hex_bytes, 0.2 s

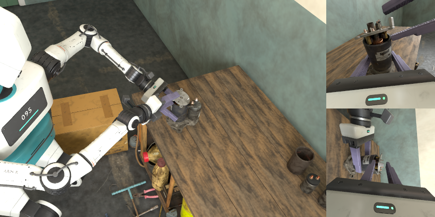R 88 930 891, 64 30 71, 43 -90 0, 40. L 125 1038 915, 79 38 -48, -52 0 -86, 75. Camera 1141, 4 74 67, 100 -5 0

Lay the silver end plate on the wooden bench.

7FA801807800800800ED4800800800800800800819
